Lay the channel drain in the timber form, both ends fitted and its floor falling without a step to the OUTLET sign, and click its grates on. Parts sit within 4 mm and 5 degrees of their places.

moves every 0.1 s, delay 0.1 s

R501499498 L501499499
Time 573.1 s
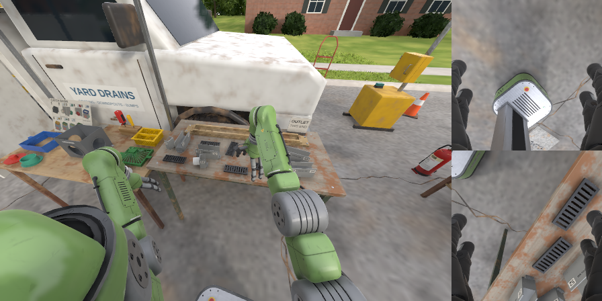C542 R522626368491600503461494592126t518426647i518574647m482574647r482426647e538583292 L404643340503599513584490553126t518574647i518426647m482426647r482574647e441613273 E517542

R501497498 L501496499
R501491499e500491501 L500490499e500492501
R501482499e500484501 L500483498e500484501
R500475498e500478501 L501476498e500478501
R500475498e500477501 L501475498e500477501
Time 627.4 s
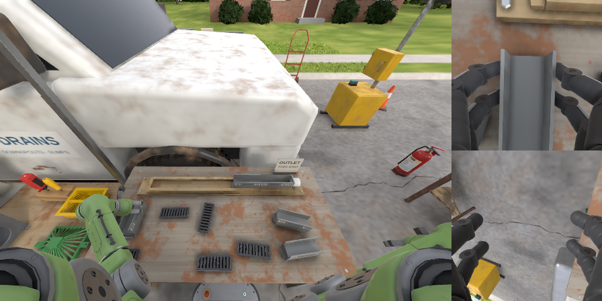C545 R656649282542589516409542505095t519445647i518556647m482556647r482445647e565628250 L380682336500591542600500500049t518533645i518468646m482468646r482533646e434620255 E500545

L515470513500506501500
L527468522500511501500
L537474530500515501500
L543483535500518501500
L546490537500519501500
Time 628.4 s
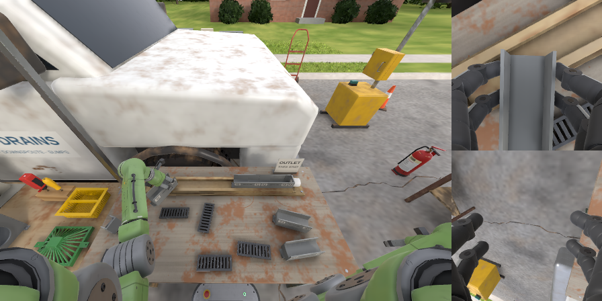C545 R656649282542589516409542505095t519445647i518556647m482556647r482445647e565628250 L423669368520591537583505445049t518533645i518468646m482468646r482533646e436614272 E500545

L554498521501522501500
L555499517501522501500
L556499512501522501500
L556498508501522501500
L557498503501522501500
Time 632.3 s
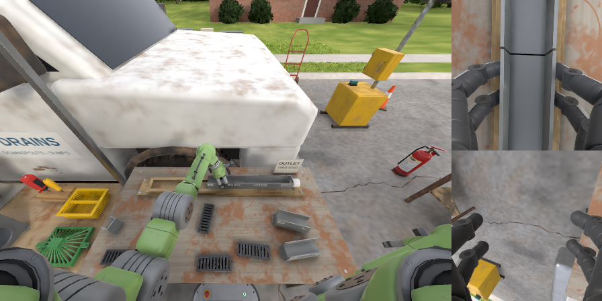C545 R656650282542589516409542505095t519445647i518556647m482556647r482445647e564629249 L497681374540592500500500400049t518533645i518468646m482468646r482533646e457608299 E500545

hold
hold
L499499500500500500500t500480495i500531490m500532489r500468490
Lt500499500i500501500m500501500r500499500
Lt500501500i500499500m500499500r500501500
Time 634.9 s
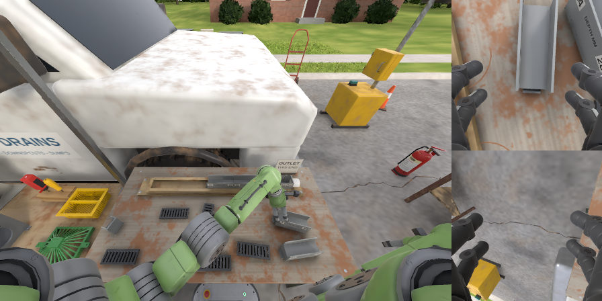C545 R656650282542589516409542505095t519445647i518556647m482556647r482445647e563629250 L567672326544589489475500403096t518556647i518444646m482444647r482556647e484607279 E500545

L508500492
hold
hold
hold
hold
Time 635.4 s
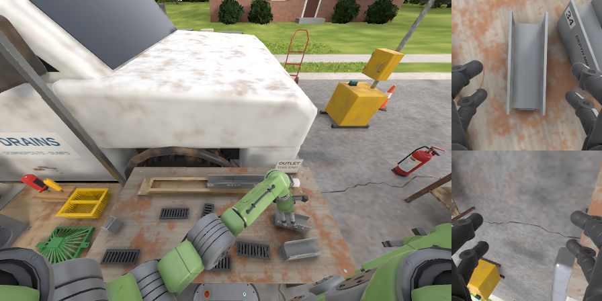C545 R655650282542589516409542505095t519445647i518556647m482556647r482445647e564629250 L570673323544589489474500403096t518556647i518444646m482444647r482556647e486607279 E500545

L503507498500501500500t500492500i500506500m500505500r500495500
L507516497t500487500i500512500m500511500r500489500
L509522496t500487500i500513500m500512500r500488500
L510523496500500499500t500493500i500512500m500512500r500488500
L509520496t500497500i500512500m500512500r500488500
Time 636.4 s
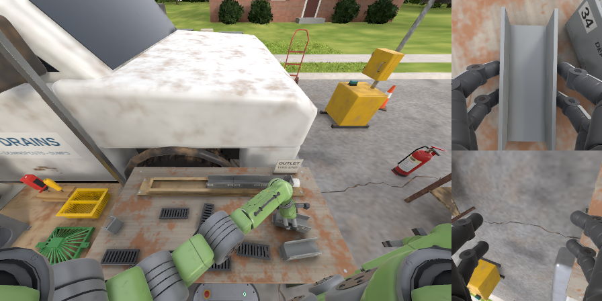C545 R655650282542589516409542505095t519445647i518556647m482556647r482445647e563629249 L577686322544589487473500404055t518537647i518466647m482466647r482535647e492608282 E500545

Lt500486496i500528492m500529491r500472492
Lt500471489i500548478m500548477r500453479
L498498499t500461484i500555469m500556468r500443469
L493491501m500554469
L485483504
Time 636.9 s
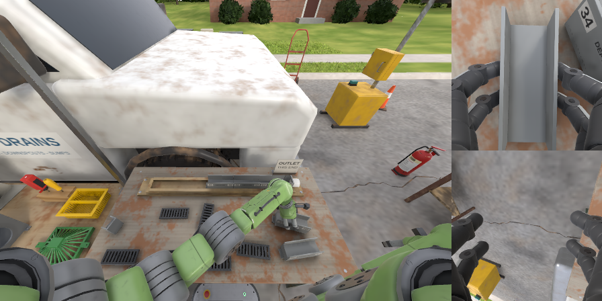C545 R655651282542589516409542505095t519445647i518556647m482556647r482445647e563629249 L576686321543589487473499404049t518534646i518469646m482469646r482534646e491609281 E500545

L471478511501498499500e477506494
L456478515501497499500
L446480518501497499500
L442483521502497499500
L441485522501497500500
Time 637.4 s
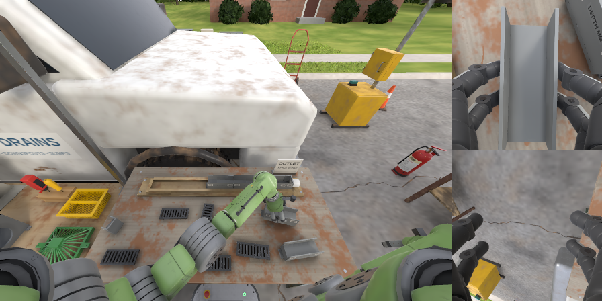C545 R655651282542589516409542505095t519445647i518556647m482556647r482445647e563629249 L556677329545589491477501403049t518534646i518469646m482469646r482534646e474613277 E500545

L441485522501497500500
L441485522501497500500
L441486521501497500500
L441485521502497500500
L440485521502497500500
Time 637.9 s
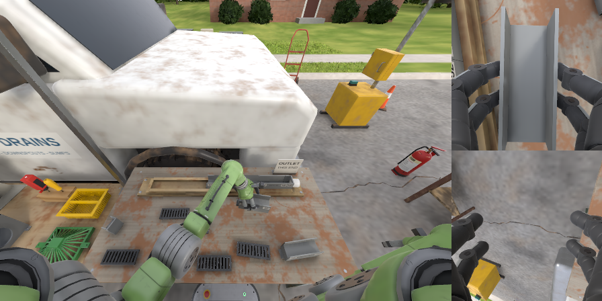C545 R656651282542589516409542505095t519445647i518556647m482556647r482445647e564629249 L524670341546589495483504402049t518534646i518469646m482469646r482534646e460612274 E500545

L440485521502497500500
L440485522501497500500
L440486522501497500500
L440486522502496501500
L440486521502496501500
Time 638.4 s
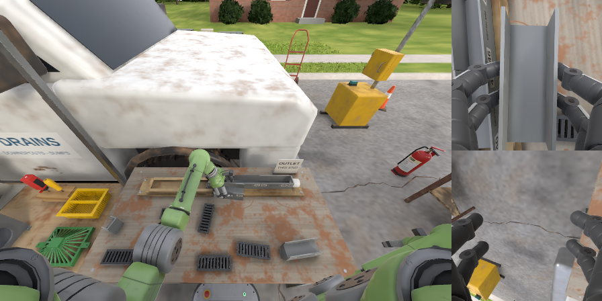C545 R656651282542589516409542505095t519445647i518556647m482556647r482445647e564629249 L493664353547588500489506401049t518534646i518469646m482469646r482534646e450609277 E500545

L441485522502497500500
L442489521501497500500
L442492521501497500500
L444498522502496500500
L448504521502496501500
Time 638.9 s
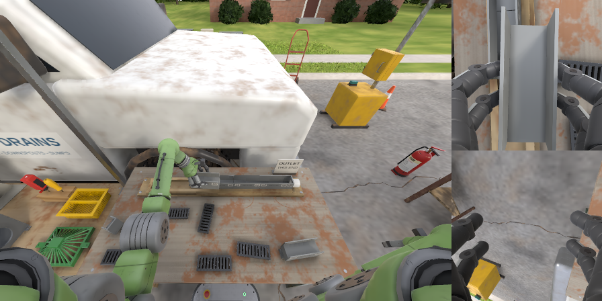C545 R656651282542589516409542505095t519445647i518556647m482556647r482445647e564629249 L462659365547588505495508400049t518534646i518469646m482469646r482534646e440605286 E500545

L460518518502497501500
Re500499500 L475529514502498501500e489513514
L491529507
L502521502
L505510499
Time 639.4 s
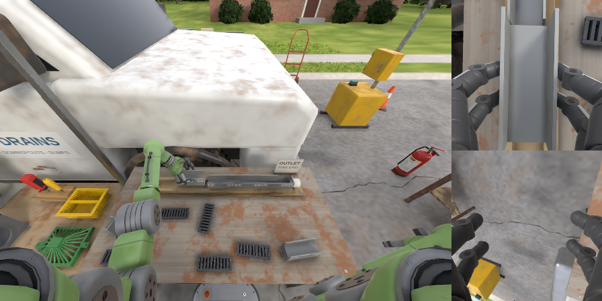C545 R656650282542589516409542505095t519445647i518556647m482556647r482445647e564628249 L447671373547588508499510401049t518534646i518469646m482469646r482534646e435609292 E500545

hold
hold
hold
L503501499500499500500
L507503500500498500500
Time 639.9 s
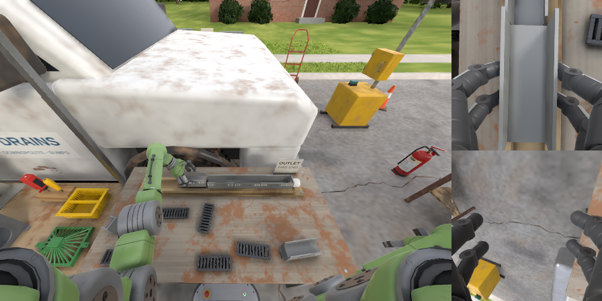C545 R656650282542589516409542505095t519445647i518556647m482556647r482445647e564628249 L448673373546588509499511401049t518534646i518469646m482469646r482534646e436610292 E500545

L506505499
L502505498
L500503495
L500500494500500500500
L500503498497500500500
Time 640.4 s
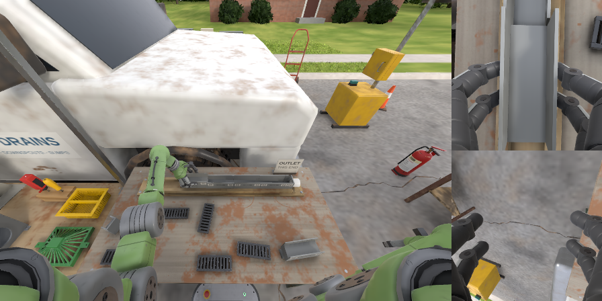C545 R656650282542589516409542505095t519445647i518556647m482556647r482445647e564628249 L450676372546588509500510401049t518534646i518469646m482469646r482533646e437611291 E500545

L500507502493500500500
L499510503492500500500
L499511503493500500500
L499507501
hold
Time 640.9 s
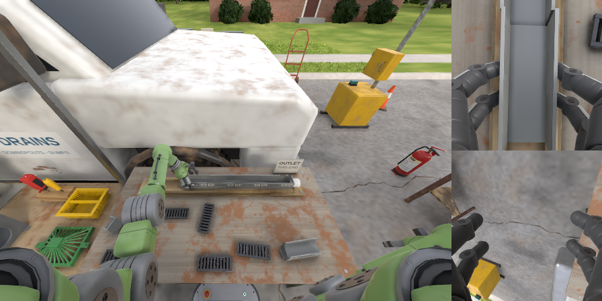C545 R656650282542589516409542505095t519445647i518556647m482556647r482445647e564628249 L451681373546589500500500400049t518534646i518469646m482469646r482533646e436608299 E500545

hold
hold
L500499499t500471490i500543481m500544481r500455481
L500499500t500490498i500516497m500517497r500483497
Lt500501500i500500501m500500501r500500501
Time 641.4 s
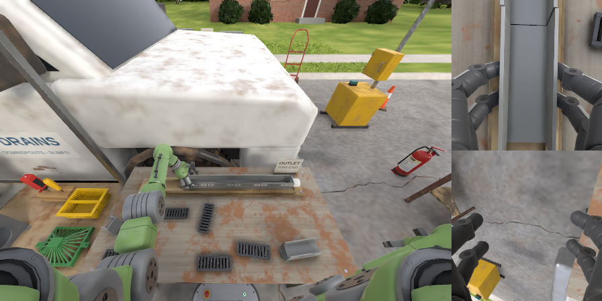C545 R656650282542589516409542505095t519445647i518556647m482556647r482445647e564628249 L451682374546589500500500400049t518534646i518469646m482469646r482534646e436608300 E500545

L500498499t500501500i500499500m500499500r500501500
Lt500501500i500499500m500499500r500501500
L500498499t500501499i500499499m500499499r500501499
L499490499t500505500i500493500m500494500r500504500e500499499
L501480497t500512501i500487500m500487500r500511500e501499496
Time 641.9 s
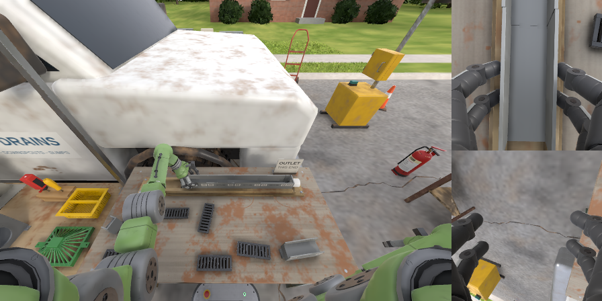C545 R656650282542589516409542505095t519445647i518556647m482556647r482445647e564628249 L451680374546589500500500400057t518538646i518465646m482465646r482537646e436608300 E500545

Re500502501 L510470491t500516501i500483500m500483500r500516500e506499488
Re501503501 L523467483499499500500t500515500i500483500m500483500r500516500e512499480
L537477473499499501500
L548490466499499501500t500504500
L553498463499499501500
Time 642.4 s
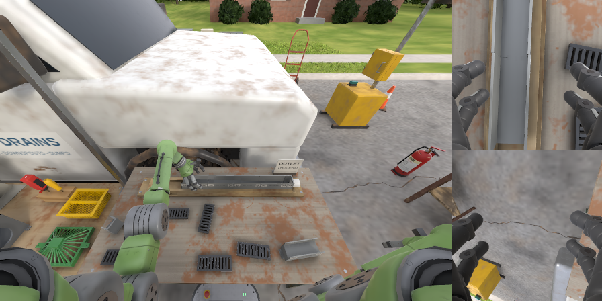C545 R656651282542589516409542505095t519445647i518556647m482556647r482445647e564629249 L465668364544590501502500400095t518556646i518445647m482445647r482555647e443610287 E500545

L554501463500499500500
L553502463500498500500m500499500
L553502463
L553502463499499500500
L552502463499499500500
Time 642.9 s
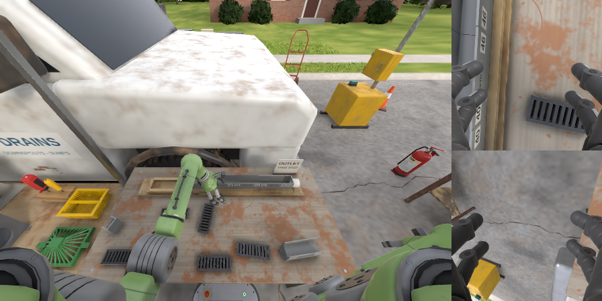C545 R656651282542589516409542505095t519445647i518556647m482556647r482445647e564629250 L494669345542591502505500400096t518556647i518444647m482444647r482556646e452614268 E500545

L552502463500499500500
L552502464500498500500
L552502464
L552501463499499501500
L552501463e511503493
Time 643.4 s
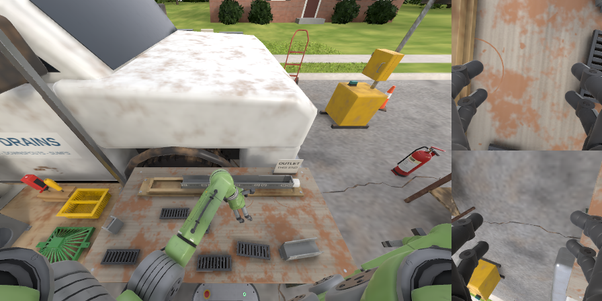C545 R656651282542589516409542505095t519445647i518556647m482556647r482445647e564629250 L523670325540592503508500400096t518556647i518444647m482444647r482556646e456615259 E500545

L552502463500499500500e512503495
L551501464500498500500e515502497
L551500464500498500500
L552501464500499500500
L552501464500499500500
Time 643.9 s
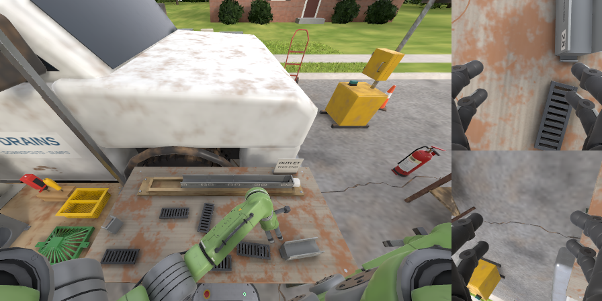C545 R656650282542589516409542505095t519445647i518556647m482556647r482445647e564629250 L552670306538592504511500401096t518556647i518444647m482444647r482556646e466614258 E500545

L548501466500499500500
L543501470500499500500
L532500477500499500500
L521500484
L510499492
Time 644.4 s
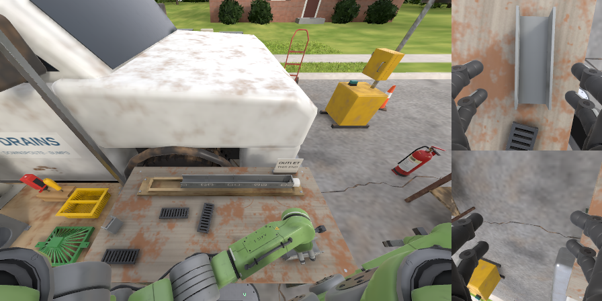C545 R655650282542589516409542505095t519445647i518556647m482556647r482445647e564629250 L571671292537593505513501401096t518556647i518444647m482444647r482556646e477612258 E500545

hold
hold
hold
hold
L499500499
hold
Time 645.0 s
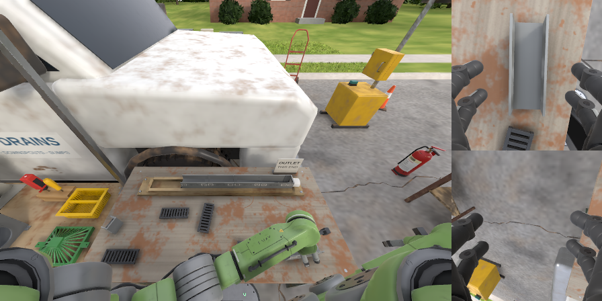C545 R656650282542589516409542505095t519445647i518556647m482556647r482445647e564629250 L573671291537593505513500401096t518556647i518444647m482444647r482556646e479612257 E500545

L499500499
hold
hold
L501509500t500497500i500503500m500502500r500497500
L504518500t500491500i500509500m500508500r500491500
L506523499t500488500i500512500m500511500r500488500
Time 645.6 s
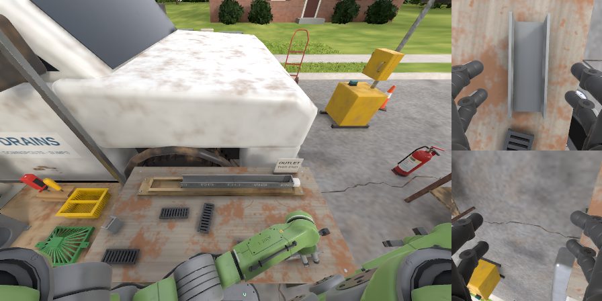C545 R656650282542589516409542505095t519445647i518556647m482556647r482445647e564629250 L574675292537593505513500401090t518553647i518447647m482446647r482553646e480613258 E500545

L507525499t500490500i500512500m500512500r500488500
L507522500t500494500i500512500m500512500r500488500
L506517500t500496500i500512500m500512500r500488500
L503509500t500496500i500512500m500512500r500488500
L500504499t500494500i500505500m500510500r500495500
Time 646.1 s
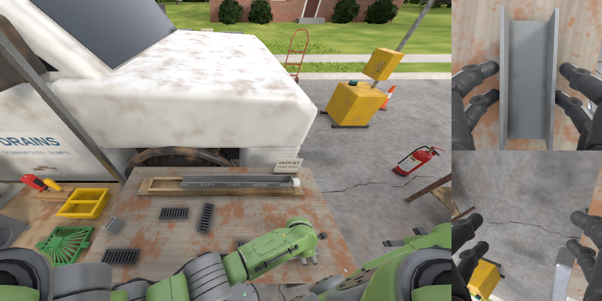C545 R655650282542589516409542505095t519445647i518556647m482556647r482445647e564629250 L578686292537593505513500401061t518542647i518465647m482464647r482536647e484616259 E500545

L499500499500500500500t500490500i500505500m500505500r500501500
Lt500499500i500502500m500502500r500498500
Lt500492499i500517497m500517496r500483497
Lt500477493i500538486m500538485r500460486
L498499499t500462485i500554470m500554470r500445471
L493492501t500461484i500554468m500554468r500443468
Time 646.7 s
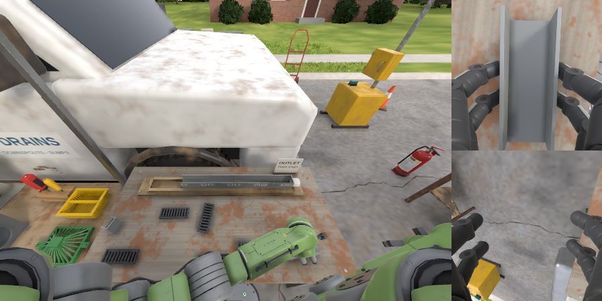C545 R656650282542589516409542505095t519445647i518556647m482556647r482445647e564629250 L578686292537593505513500401050t518535646i518469646m482469646r482534646e484616259 E500545

L486485505
L474479512
L460478518501501499500
L450482522
L446486525501501500500
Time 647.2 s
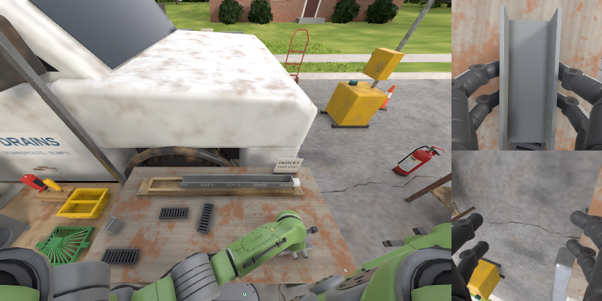C545 R655650282542589516409542505095t519445647i518556647m482556647r482445647e564629250 L564679298538592505512500401049t518534646i518469646m482469646r482534646e470616257 E500545

L445488526502501501500
L446487526502502501500
L445488525
L444488525501501500500
L444488525
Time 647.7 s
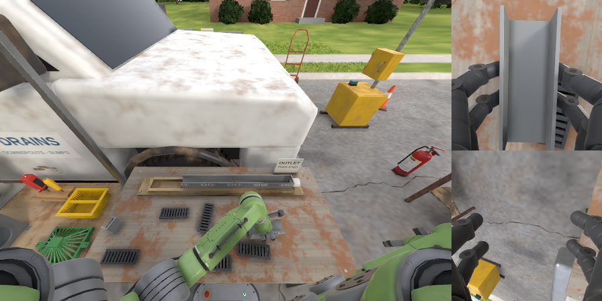C545 R656650282542589516409542505095t519445647i518556647m482556647r482445647e564629250 L535674312537593505509502400049t518534646i518469646m482469646r482534646e455615253 E500545

L444488526502501501500
L444488526502501501500
L444488526501501500500
L444488525501501500500
L444488526502501501500
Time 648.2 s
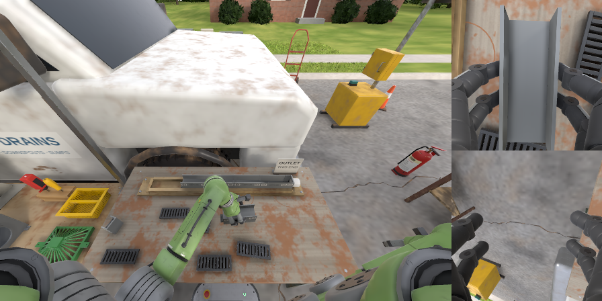C545 R656650282542589516409542505095t519445647i518556647m482556647r482445647e565629250 L505669326538592506507504400049t518534646i518469646m482469646r482534646e449613251 E500545

L444488526502501501500
L443487526502501501500
L443488525
L444488525501501500500
L444488525502502500500
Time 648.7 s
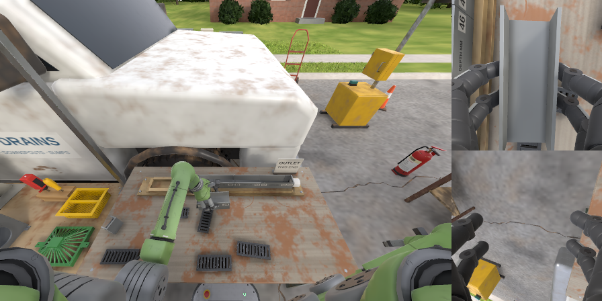C545 R656650282542589516409542505095t519445647i518556647m482556647r482445647e565629250 L475664340538592507505506400049t518534646i518469646m482469646r482534646e446611259 E500545

L443488526
L444488526502501501500
L444488525
L444488525501501501500
L445489525502501501500
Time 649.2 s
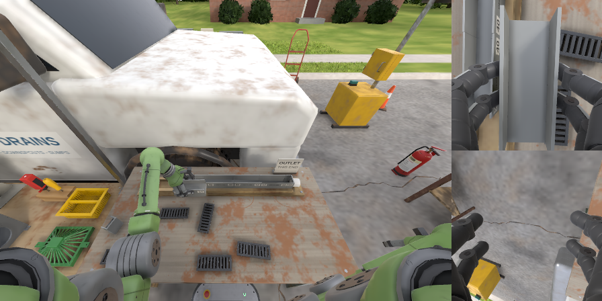C545 R656650282542589516409542505095t519445647i518556647m482556647r482445647e565629249 L445659354539592508503508400049t518534646i518469646m482469646r482534646e438606275 E500545

L446492525
L447496525502501501500
L449501525
L454508524502501501500
L466520520
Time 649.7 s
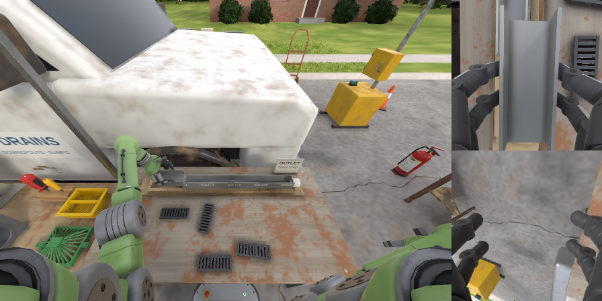C545 R656650282542589516409542505095t519445647i518556647m482556647r482445647e565629249 L420658366539592509500509400049t518534646i518469646m482469646r482534646e426602290 E500545

L480529515
L495528508
L504519503
L505509500
hold
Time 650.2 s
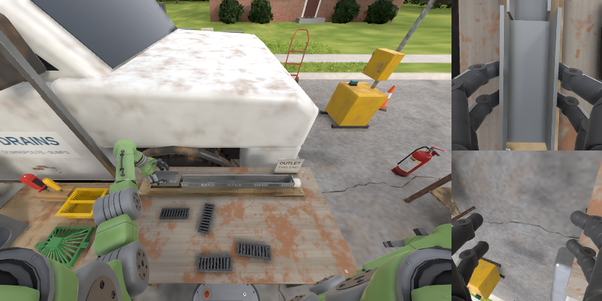C545 R656649282542589516409542505095t519445647i518556647m482556647r482445647e565629249 L411672373538592509500510400049t518534646i518469646m482469646r482534646e420604298 E500545

L501497499
hold
hold
hold
L501496499
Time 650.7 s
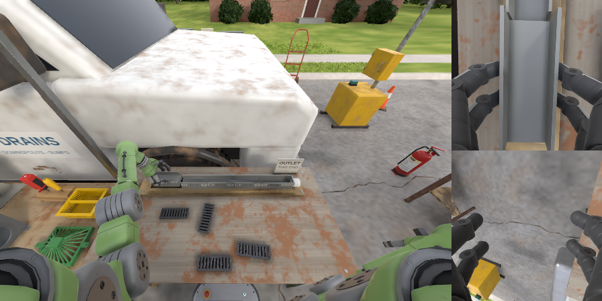C545 R656650282542589516409542505095t519445647i518556647m482556647r482445647e565629249 L411673373538592510500510401049t518534646i518469646m482469646r482534646e420604298 E500545

hold
hold
hold
L504500498501500500500
L507503498501500501500
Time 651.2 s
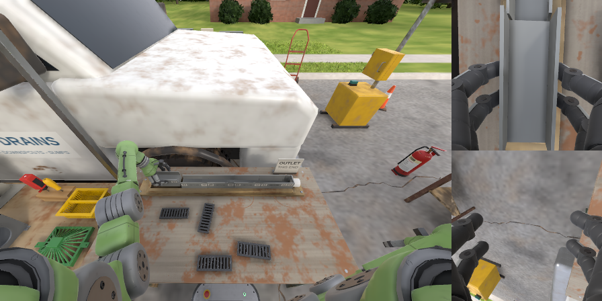C545 R656650282542589516409542505095t519445647i518556647m482556647r482445647e565629249 L412673373538592510500511401049t518534646i518469646m482469646r482534646e421605297 E500545

L506506498
L503505498
L501503496
L500500494
L500502497497500500500
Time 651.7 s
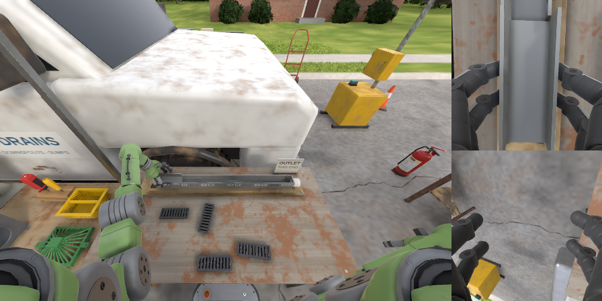C545 R656650282542589516409542505095t519445647i518556647m482556647r482445647e565629249 L414676372537592510500511401049t518534646i518469646m482469646r482534646e422607296 E500545

Re500499500 L500506502493500500500e495493519
L499511504492500500500
L498511504493500500500
L499505502
L500499499
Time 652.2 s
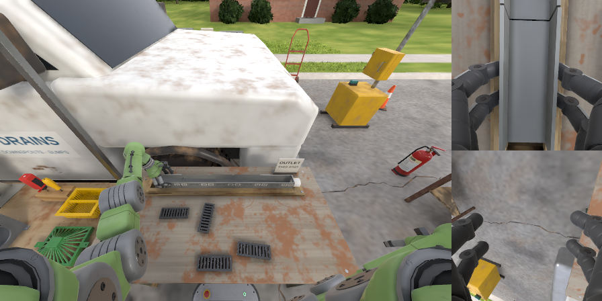C545 R656649282542589516409542505095t519445647i518556647m482556647r482445647e565628249 L413681374538593500500500400049t518534646i518469646m482469646r482534646e420603304 E500545

hold
hold
L500499499500500500500t500471490i500544480m500544480r500454480
Lt500490498i500517496m500516496r500483496
L500498499t500501500i500500501m500500501r500500501
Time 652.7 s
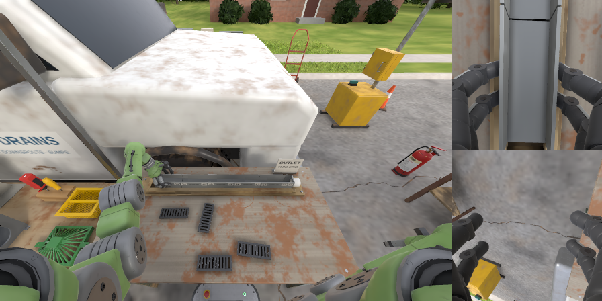C545 R656649282542589516409542505095t519445647i518556647m482556647r482445647e565628249 L413681374537593500500500400049t518534646i518469646m482469646r482534646e419602305 E500545

Lt500501500i500499500m500499500r500501500
Lt500501500i500499500m500499500r500501500
L500498498t500501500i500498500m500499500r500501500
L496493497502500503500t500505500i500494500m500494500r500505500
L489487496504500506500t500512500i500486499m500486499r500511499e505509486
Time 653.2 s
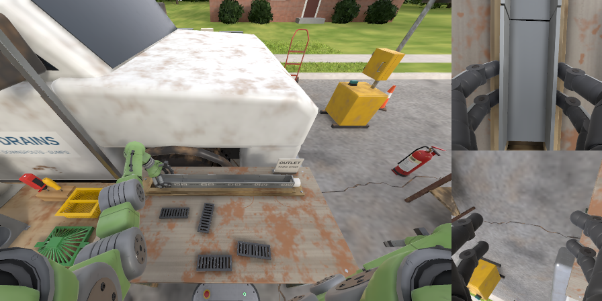C545 R656649282542589516409542505095t519445647i518556647m482556647r482445647e565628249 L413679374536593501500501400057t518538646i518465647m482465647r482537647e420603304 E500545

L478486494509501512500t500516500i500482499m500482499r500515499e506517477
L467488492513502517500t500516501i500482500m500482500r500516500e509523469
L460491490515501521500t500509500i500489500m500489500e510527465
L456493488515501524500e511529464
Re501501501 L456494482513502525500r500502500e512530463
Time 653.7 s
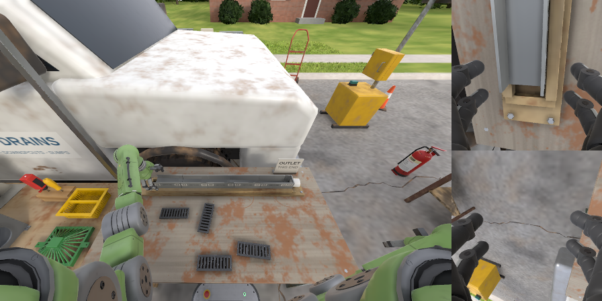C545 R656650282542589516409542505095t519445647i518556647m482556647r482445647e564628249 L396675372509597520495521402095t518556647i518445647m482445647r482555647e423613291 E500545

L457495474510503525500
L460494465507503523500
L465494457503503521500
L471495449498502519500
L476496445494501516500
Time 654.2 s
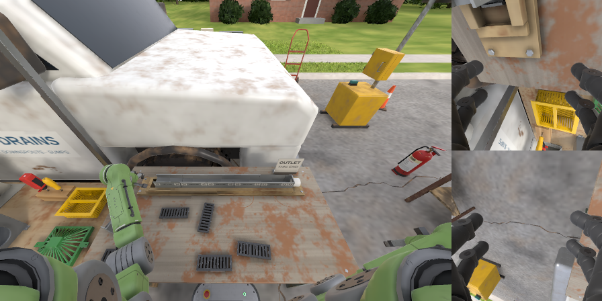C545 R656649282542589516409542505095t519445647i518556647m482556647r482445647e565627250 L373670351468589533477527406095t518556646i518444646m482444646r482556647e432628266 E500545

L482496443491501512500
L486497443490501510500
L488497446489501508500
L490498451490500507500
L492499463492500505500
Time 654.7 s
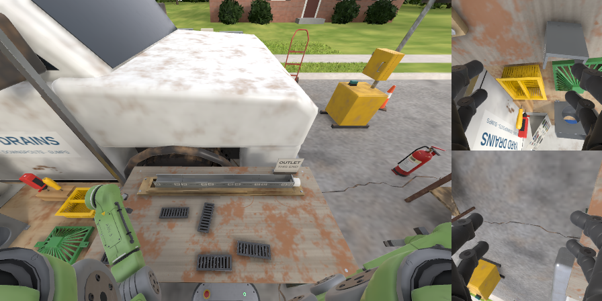C545 R656649282542589516409542505095t519445647i518556647m482556647r482445647e565627250 L364667322453586520472506404095t518556646i518444646m482444646r482556647e440630251 E500545

L495500475494500503500
L497500487
hold
hold
hold
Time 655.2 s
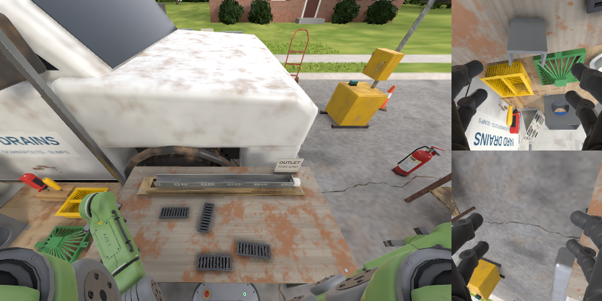C545 R656649282542589516409542505095t519445647i518556647m482556647r482445647e565627250 L363667315450585515472501404096t518556646i518444646m482444646r482556647e442631248 E500545

hold
hold
L499501499
hold
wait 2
Re496495499 L495506500t500493500i500506500m500506500r500495500e499495501
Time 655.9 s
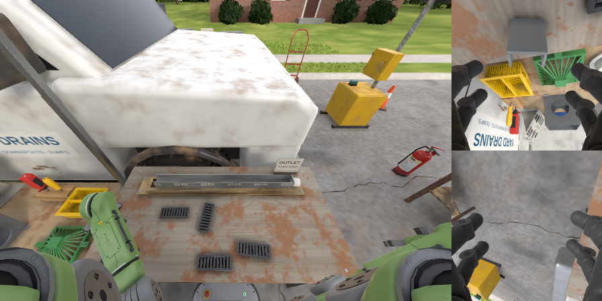C545 R656649282542589516409542505095t519445647i518556647m482556647r482445647e565627250 L363668315450585515472501404096t518556646i518444646m482444646r482556647e442631248 E500545

L491513502t500487500i500512500m500512500r500489500
L488519503499500501500i500512500m500513500r500488500
L487521503t500492500i500512500m500512500r500488500
L489517502i500512500m500512500r500488500
L492514501t500497500i500512500m500512500r500488500
